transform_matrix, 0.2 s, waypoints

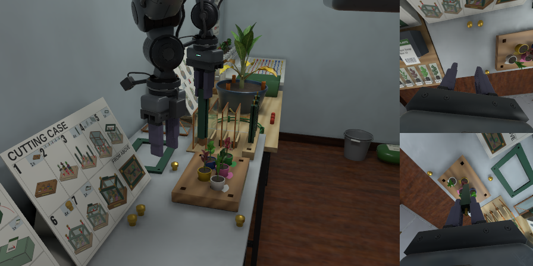R 383 23 301, -1 0 -100, 88 -48 0, 21. L 411 287 248, 0 0 -100, -35 -94 0, 42. Base. Camera 182 961 571, 20 -90 -38, -97 -23 3
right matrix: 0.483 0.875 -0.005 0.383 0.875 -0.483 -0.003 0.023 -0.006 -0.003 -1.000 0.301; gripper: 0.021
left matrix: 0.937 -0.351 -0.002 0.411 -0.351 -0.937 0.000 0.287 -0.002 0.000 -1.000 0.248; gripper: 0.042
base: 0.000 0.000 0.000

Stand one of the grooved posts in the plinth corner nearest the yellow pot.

right matrix: 0.348 0.937 0.002 0.404 0.937 -0.348 -0.001 0.069 0.000 0.002 -1.000 0.300; gripper: 0.000
left matrix: 0.935 -0.354 -0.001 0.411 -0.354 -0.935 -0.002 0.287 0.000 0.002 -1.000 0.248
